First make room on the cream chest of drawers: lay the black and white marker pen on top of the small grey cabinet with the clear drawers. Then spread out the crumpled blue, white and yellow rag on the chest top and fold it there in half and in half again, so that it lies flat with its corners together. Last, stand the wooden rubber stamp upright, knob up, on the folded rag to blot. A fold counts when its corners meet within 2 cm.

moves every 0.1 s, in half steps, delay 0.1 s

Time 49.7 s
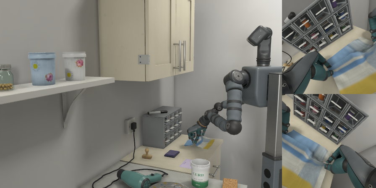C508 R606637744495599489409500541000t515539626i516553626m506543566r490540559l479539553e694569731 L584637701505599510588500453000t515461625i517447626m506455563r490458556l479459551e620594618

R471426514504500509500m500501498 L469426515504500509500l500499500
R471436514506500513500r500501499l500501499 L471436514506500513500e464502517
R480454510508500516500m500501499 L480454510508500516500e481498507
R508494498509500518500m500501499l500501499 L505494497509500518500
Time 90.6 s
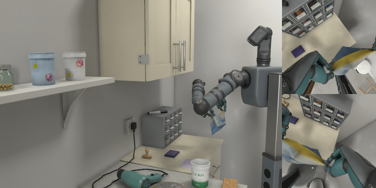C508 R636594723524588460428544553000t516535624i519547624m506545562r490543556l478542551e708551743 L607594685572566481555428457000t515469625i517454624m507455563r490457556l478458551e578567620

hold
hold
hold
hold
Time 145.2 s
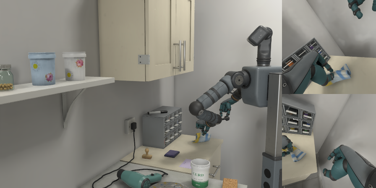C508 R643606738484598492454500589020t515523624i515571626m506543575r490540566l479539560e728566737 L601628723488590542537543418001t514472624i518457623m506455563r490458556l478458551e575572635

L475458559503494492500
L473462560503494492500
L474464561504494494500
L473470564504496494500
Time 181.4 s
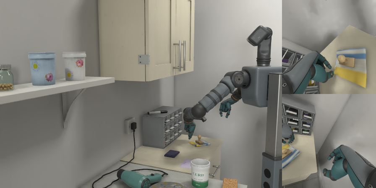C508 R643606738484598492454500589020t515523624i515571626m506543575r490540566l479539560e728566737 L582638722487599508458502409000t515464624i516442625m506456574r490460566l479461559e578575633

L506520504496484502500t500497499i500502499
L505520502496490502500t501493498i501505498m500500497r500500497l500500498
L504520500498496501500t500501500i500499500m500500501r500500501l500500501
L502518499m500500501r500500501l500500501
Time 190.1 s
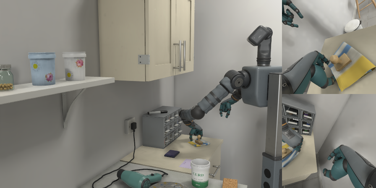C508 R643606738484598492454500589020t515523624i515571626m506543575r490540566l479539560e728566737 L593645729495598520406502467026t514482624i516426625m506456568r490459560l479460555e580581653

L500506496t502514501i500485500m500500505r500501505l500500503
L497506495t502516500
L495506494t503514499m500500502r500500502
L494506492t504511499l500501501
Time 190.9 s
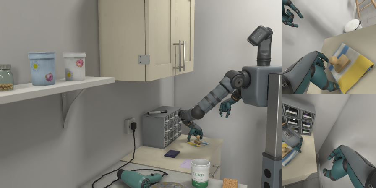C508 R643606738484598492454500589020t515523624i515571626m506543575r490540566l479539560e728566737 L592645729495598521405502467054t515502624i515410626m506456574r490460566l478461559e580581652

L500500496t501488501i500508500m500500498r500500498l501500499
L500492496t501482501i501513500m500500497r500500497l500500497
L503480496t501484500m500500497
L504470498t500490499i500507499m500500497r500500497l501500497
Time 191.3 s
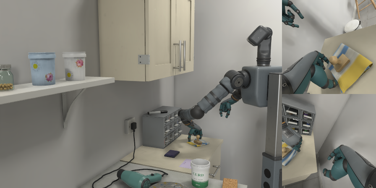C508 R643606738484598492454500589020t515523624i515571626m506543575r490540566l479539560e728566737 L591644728495598520406502467037t516490625i516420626m506456572r490460564l479460557e580580652

L504468498t499504500i499494500m500500503r500500502l500500502
L502472499t499512500i499486500r500500502l500501503
L501480497m500500503
L502488499i500493500r500500502l500500502
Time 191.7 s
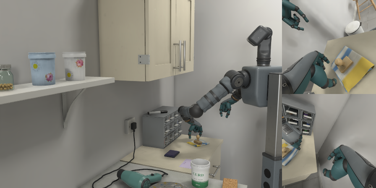C508 R643606738484598492454500589020t515523624i515571626m506543575r490540566l479539560e728566737 L591638728495598520406502467042t515492625i515414626m506456574r490460565l479461559e578578651

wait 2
L504498498
hold
L501500497t500495500i500504500
L497500495t500489500i500510500
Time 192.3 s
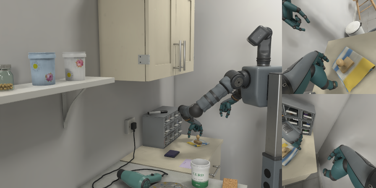C508 R643606738484598492454500589020t515523624i515571626m506543575r490540566l479539560e728566737 L591637728495598520406502467049t515497624i515410626m506456574r490460566l478461560e577578650

L496502495t500489500i500511500
L494502496501500497500t500490500i500510500
L494504496t501493499i501507499m500500499r500500499l500500499
L495504494t500501500i500502500m500501500r500499500l501500500
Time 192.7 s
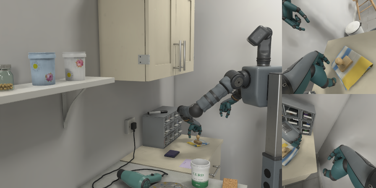C508 R643606738484598492454500589020t515523624i515571626m506543575r490540566l479539560e728566737 L590638728496598520406503467032t515486625i515421626m506456574r490460566l478461560e577578650

L496506495t500502500i500501500m500500501r500499500
L496508495502498499500t500490499i500512498m500500499r500500499l500500499
L499512498t500498500i500501500m500499500r500501500l500501500
L501516497500500500500l500501500
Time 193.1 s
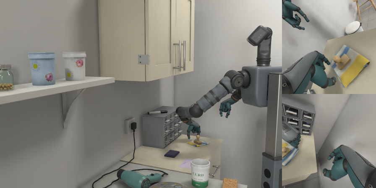C508 R643606738484598492454500589020t515523624i515571626m506543575r490540566l479539560e728566737 L588639727497598521406504467027t515483624i515426625m506456574r490459566l479461560e578578650

L504516498m500500501r500500501l500500501
L504518498
L502516499
L502514499
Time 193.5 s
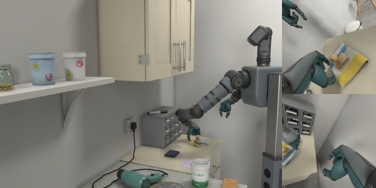C508 R643606738484598492454500589020t515523624i515571626m506543575r490540566l479539560e728566737 L588643727497598521406505467027t515483624i515425625m506456574r490460566l479461560e579580651

L502510499
hold
hold
Li499499500
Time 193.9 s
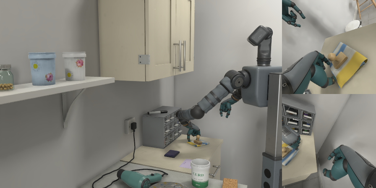C508 R644605738484598492454500589020t515523624i515571626m506543575r490540566l479539560e728566737 L588645727497598521406504467027t515483624i515424625m506456574r490460566l478461560e580580651

hold
L504506498t500506500i499493500
L509506500501500497500t500511500i500489499
L512508501t500512500i500488499
L511508499t500511500i501491499
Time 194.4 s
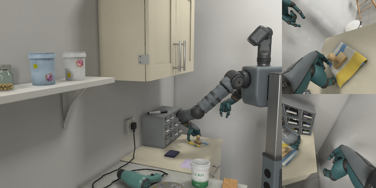C508 R643606738484598492454500589020t515523624i515571626m506543575r490540566l479539560e728566737 L589645727497598521406505467033t515485624i514419625m506456574r490460566l478461560e580580652

L508508498t500509500
Lt501508500i501497500
L501506497i500502501
L500502496t501505500i500504501
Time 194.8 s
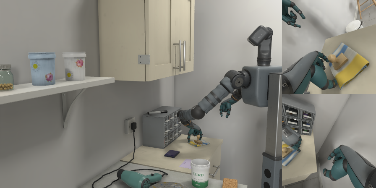C508 R644606738484598492454500589020t515523624i515571626m506543575r490540566l479539560e728566737 L590645728497598522406505467044t515493624i515410624m506456574r490460566l478461560e580581652

L500494496t501501501
L502482495t501492500i500508500m500500499r500500499l500500499
L503470496t501483500i501513500m500500497r500500497l501500497
L503468496t501477498i501519498
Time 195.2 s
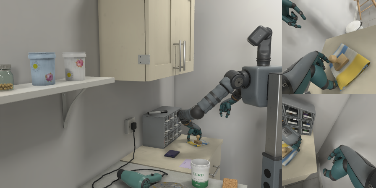C508 R643606738484598492454500589020t515523624i515571626m506543575r490540566l479539560e728566737 L590643728498598521406505467044t515494625i515415625m506456574r490460566l478461560e580580651

L504474498t499503500i499496500m500500501r500500501l500500501
L502482499l500500502
L502488499i499487501
Lt500505500
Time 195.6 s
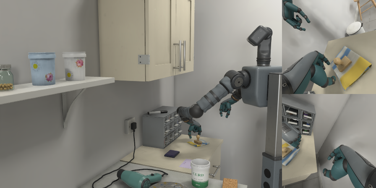C508 R643606738484598492454500589020t515523624i515571626m506543575r490540566l479539560e728566737 L590638728498598521406505467033t515486624i515420625m506456574r490460566l479461559e578578650

hold
hold
hold
L501498497497494499500t500493500i500505500
L498498496497486499500t500487500i500511500
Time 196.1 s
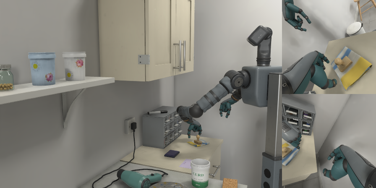C508 R643606738484598492454500589020t515523624i515571626m506543575r490540566l479539560e728566737 L590637728498598521406506466040t515491624i515416626m506456574r490460566l479461560e578578650

L494498496497476499500t500487500i500512500
L493496495496470500500t500490500i500512500
L493494495496466500500t500491500i500513500
L493496495495466498500t500491500i500506500
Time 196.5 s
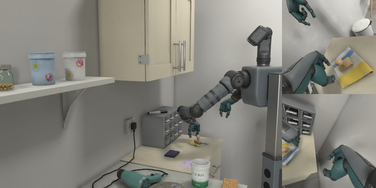C508 R643606738484598492454500589020t515523624i515571626m506543575r490540566l479539560e728566737 L588637727495598517414505449019t515477625i515429626m506456574r490460566l479461560e577577646

L491496495495466498500t500497500i500506500
L491496495495466498500t500496500
L492496493496466500500t500497499i501507499r500500499
L492496493496466500500t500498500i500501500r499500500
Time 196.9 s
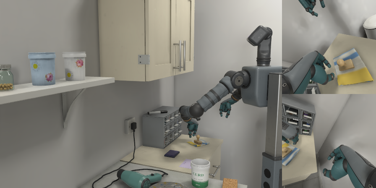C508 R643606738484598492454500589020t515523624i515571626m506543575r490540566l479539560e728566737 L586636726493599512430503428010t515471625i515437626m506456574r490460566l479461560e576576642

L495498494495466498500
L495502494496464497500
L495502494499464498500i500499500
L497502493499466498500
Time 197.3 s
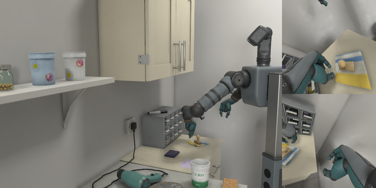C508 R643606738484598492454500589020t515523624i515571626m506543575r490540566l479539560e728566737 L584636725492599507452502412008t515470625i515438626m506456574r490460566l479461560e576575638

L497502493497466499500r501500500
L497502493497464499500
L498504492497464499500
L498504492499466498500
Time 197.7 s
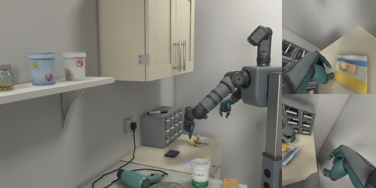C508 R643606738484598492454500589020t515523624i515571626m506543575r490540566l479539560e728566737 L582637723491600503476501403008t515470625i515438626m506456574r490460566l479461560e579576634

L497502493499466498500
L496502491497466499500
L497502493497466499500
L497502493499468498500
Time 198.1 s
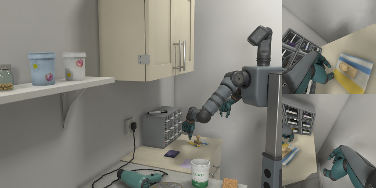C508 R643606738484598492454500589020t515523624i515571626m506543575r490540566l479539560e728566737 L581638722492600500502500400008t515470625i515438626m506456574r491460566l479461560e584581632

L497500495499476498500
L498500496500484500500
L501500497500492500500
hold
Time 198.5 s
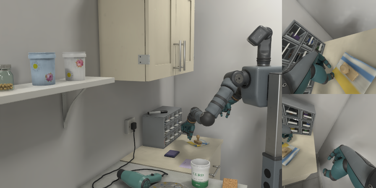C508 R643606738484598492454500589020t515523624i515571626m506543575r490540566l479539560e728566737 L580638721494600498519499402008t515470625i515438626m506456574r491460566l479461560e589585631

hold
L503512501
L504526503
L503528501
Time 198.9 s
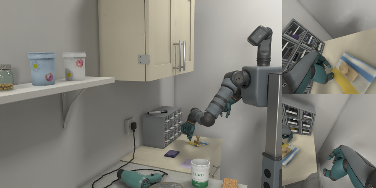C508 R643606738484598492454500589020t515523624i515571626m506543575r490540566l479539560e728566737 L580640721494600498519499402008t515470625i515438626m506456574r491460566l479461560e590586631

L503520501
L503516501
L502512499
L503508496
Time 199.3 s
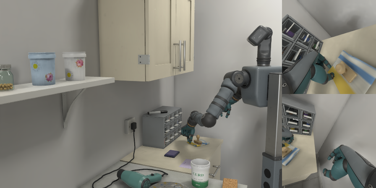C508 R643605738484598492454500589020t515523624i515571626m506543575r490540566l479539560e728566737 L580644722494600498519499402008t515470625i515438626m506456574r491460566l479461560e591587632

hold
L501508497t501499500
hold
Lt501496500i500503500
Lt501494500i501506500
L501510497
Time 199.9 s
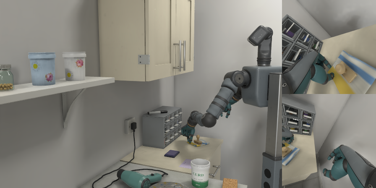C508 R644606738484598492454500589020t515523624i515571626m506543575r490540566l479539560e728566737 L581644722494600498519499402008t514470625i515438626m506456574r491460566l479461560e591588633

Lt501499500i501506500
Li501506500
Li501506499
Li501508498
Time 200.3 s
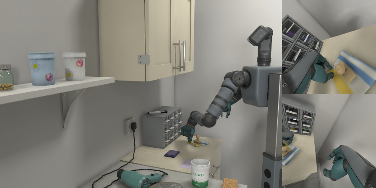C508 R644606738484598492454500589020t515523624i515571626m506543575r490540566l479539560e728566737 L580644722494600498519499402003t514468625i516444626m506456574r491460566l479461560e591588633

Li501507498
Li500504499
Li500503499
Lt501496499i500499500
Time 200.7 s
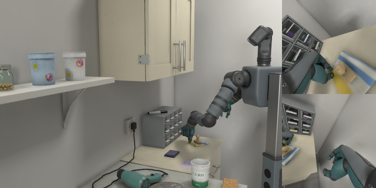C508 R644606738484598492454500589020t515523624i515571626m506543575r490540566l479539560e728566737 L580644722494600498519499402000t514469625i517451625m506456574r491460566l479461560e591588633

Lt501491498i500504499m500500498r500500498l500500499
Lt502487496i501507497m500500497r500500497l501500497
Lt502489497m500500497
Lm500500497r500500497
L503508492m500500497r500500497l500500497
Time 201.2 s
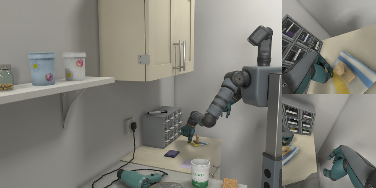C508 R643606738484598492454500589020t515523624i515571626m506543575r490540566l479539560e728566737 L580645722494600498519499402000t515464624i517453624m506456572r491460564l479461557e591588633

Lm500500497
L503508492498500501500m500500497r499500497
Lm500500497r499500497l500499498
L505508491m500500497l500499498
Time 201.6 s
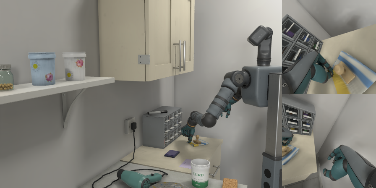C508 R643606738484598492454500589020t515523624i515571626m506543575r490540566l479539560e728566737 L580645722493600498519499402000t515463623i517453624m506456568r491460560l479461555e591588633

Lm500500497r500499498l500499498
Lm500500497r500499498l500499498
L503506492m500499498
L504504494m500499498r500499499l500499499
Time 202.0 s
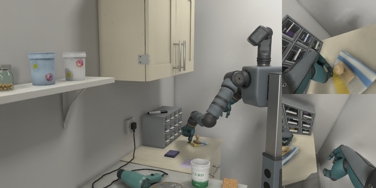C508 R643606738484598492454500589020t515523624i515571626m506543575r490540566l479539560e728566737 L580645721493600498519500402000t515463623i517452624m506456564r490459558l478460552e591588632

L504500494r500498499l500499499
L504498494
L503496496
L501496497
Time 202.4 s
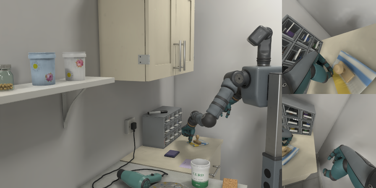C508 R643606738484598492454500589020t515523624i515571626m506543575r490540566l479539560e728566737 L581644721493600498519499402000t515462623i517453624m506455563r490458556l478458551e591587632

hold
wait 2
Lt501495498i501505498m500500501l500500501
Lt501499500i500497500m500501505r500501502l500500503
Lt500505501i498488501m500499507r500502505l501502506
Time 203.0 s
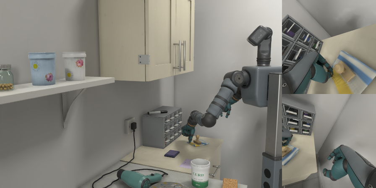C508 R643606738484598492454500589020t515523624i515571626m506543575r490540566l479539560e728566737 L580644721493600497519499402000t515463623i517452624m506455563r490458556l478458551e591587632

Lt500506501i498486501m500501509r500502509l501502507
Lt500506501m500502505l501502505
Lm500501504
Lr500500502l500500501
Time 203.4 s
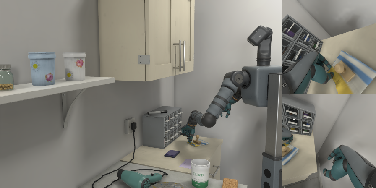C508 R643606738484598492454500589020t515523624i515571626m506543575r490540566l479539560e728566737 L580644721493600497519499402005t515468624i515439625m506457572r490460565l479461558e591587632

Lm500500502l500500501
L504498498
L504496498
L502494499
L502492499
L502486499
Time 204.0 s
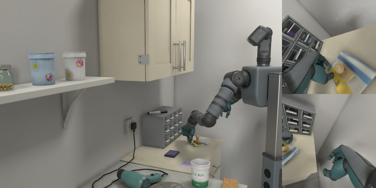C508 R643606738484598492454500589020t515523624i515571626m506543575r490540566l479539560e728566737 L581643720493600497519499402007t515469624i515438625m507457574r490460566l478461559e591587631

L502480499
L502476499
L502472499
L504478498
